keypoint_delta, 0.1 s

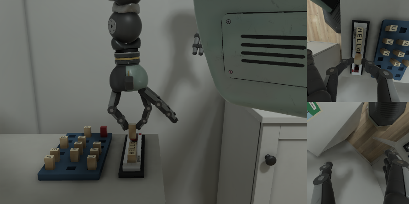R 204 80 961, 0 100 0, -62 0 -78, 126, tips 0 -75 145, 23 74 147, 0 74 147, -23 74 147. L -51 235 630, 6 100 -4, -100 6 -3, 14, tips 0 16 145, 23 -103 128, 0 -15 147, -23 -103 129. Base. Camera 325, 0 27 96, 100 -1 0

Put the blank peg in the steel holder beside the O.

R500500500 L501501499515499501488500500t500496498i500500500m500507498r500500500 B500500500
